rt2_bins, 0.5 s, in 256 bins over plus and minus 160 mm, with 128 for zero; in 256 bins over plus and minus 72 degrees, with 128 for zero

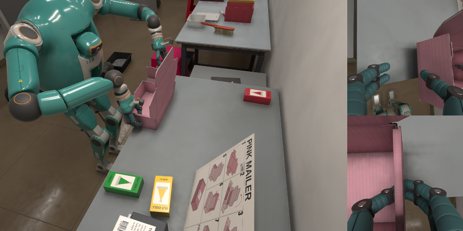R 467 -244 33, 28 -1 -96, -1 -100 1, 3, tips 0 -17 143, 12 4 144, -12 4 144. L 476 121 101, 35 -46 -82, -10 -88 46, 56, tips 0 37 146, 12 -36 147, -12 -36 147. Base. Camera 823 -827 726, -22 68 -70, 96 28 -3

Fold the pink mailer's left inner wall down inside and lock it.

0 128 128 128 128 128 128 255 128 128 128 128 128 128 128 128 128 126 60 132 136 129 128 143 128 128 128 128 128 128 128 128 128 128 128 128
